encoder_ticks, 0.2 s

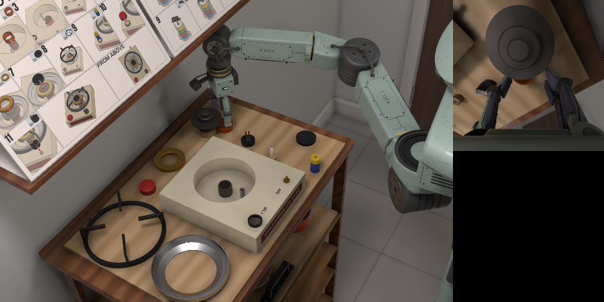R joints 53 105 -90 74 -76 94 -26, 809 -162 56, 0 0 -100, 73 -68 0, 63. Torso joints 594. Base. Camera 118 968 1172, 38 -62 -69, -88 -47 -7
2655,3240,1029,2885,1185,3123,1751,63,594,0,0,2048

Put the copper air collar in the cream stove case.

2654,3242,1028,2888,1187,3122,1778,63,594,0,0,2048
